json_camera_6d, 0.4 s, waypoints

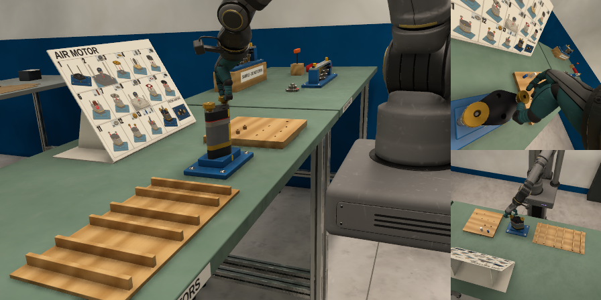R -1 -111 952, 5 96 29, -20 -28 94, 19, tips 14 18 91, 14 61 91, 6 37 61. Base. Camera 306, -5 -96 -29
{"arm": {"position": [-0.001, -0.111, 0.952], "rotation": [-0.979, 0.106, -0.175, -0.198, -0.276, 0.940], "gripper": 0.019, "thumb": [0.014, 0.018, 0.091], "index": [0.014, 0.061, 0.091], "middle": [0.006, 0.037, 0.061]}, "base": [0.000, 0.000, 0.000]}

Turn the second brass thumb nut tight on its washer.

{"arm": {"position": [-0.001, -0.108, 0.952], "rotation": [-0.620, 0.260, -0.740, -0.783, -0.137, 0.607], "gripper": 0.018, "thumb": [0.014, 0.018, 0.091], "index": [0.014, 0.062, 0.092], "middle": [0.006, 0.036, 0.062]}, "base": [0.000, 0.000, 0.000]}
